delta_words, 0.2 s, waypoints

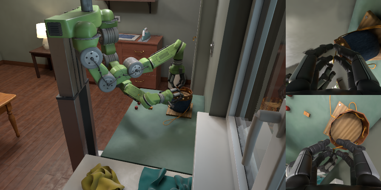R 217 630 1240, 2 100 -5, 95 0 30, 14, tips 18 -15 147, 18 15 146, -18 15 146, -18 -15 146. L 233 666 1183, 82 17 55, -35 91 23, 0, tips 19 6 146, 18 -7 146, -18 -8 146, -18 9 147. Base. Camera 1638, 0 49 87, 100 0 0

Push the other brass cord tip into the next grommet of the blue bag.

R down 12 away 2 tipnear 3 cw 1t500499500i500500500m500500500r500500500 L right 1 tipaway 0t500498499i500504499m500505498r500494497 B500500500
